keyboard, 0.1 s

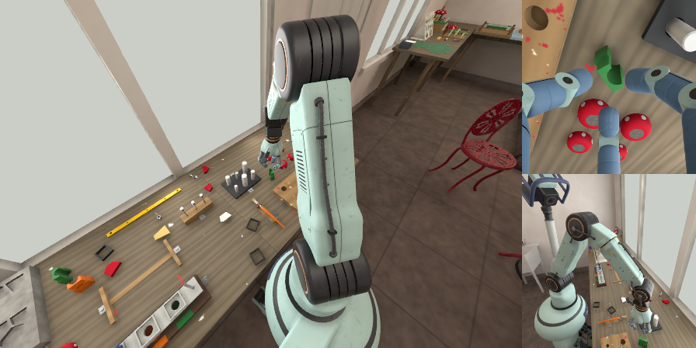R 46 596 543, 0 100 0, -62 0 78, 31, tips 0 -24 146, 20 11 147, -20 11 146. Base. Camera 725, 0 78 63, 100 0 0

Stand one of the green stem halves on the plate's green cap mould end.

> d5 f1 w8
